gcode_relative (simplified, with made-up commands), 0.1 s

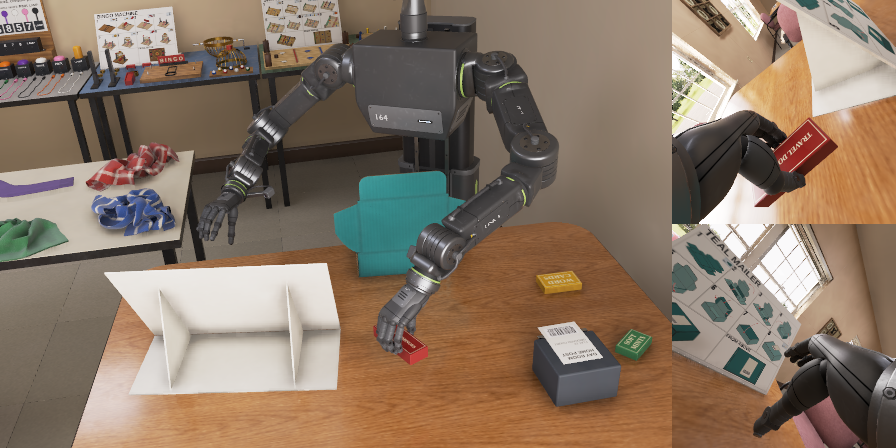R 527 -304 901, 57 8 -82, 81 11 57, 81, tips 13 -10 103, 17 89 104, 3 90 105, -11 90 102, -23 86 87. L 670 205 856, 1 1 -100, -85 53 0, 36, tips 14 -11 104, 18 -59 106, 3 -59 105, -10 -59 102, -23 -58 92. Base. Camera 1608 639 1666, -76 -44 -47, -47 88 -8

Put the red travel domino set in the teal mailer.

T2 G91 G1 X0.0 Y0.0 Z0.0 A0.0 B0.0 C0.0 S21.2
